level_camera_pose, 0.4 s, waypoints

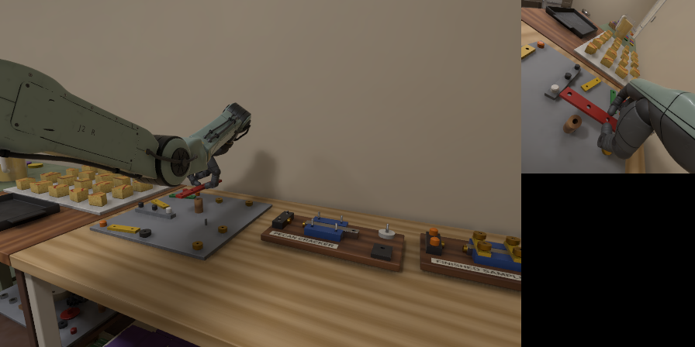R -185 294 975, 0 100 1, -86 0 52, 9, tips 23 36 129, 24 74 130, 8 54 75, -14 52 68. Base. Camera 362, 0 24 97, 100 0 0
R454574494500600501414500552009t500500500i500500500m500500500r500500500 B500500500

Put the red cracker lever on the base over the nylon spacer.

R473572485500600500445500583000t501513494i502487494m500500501
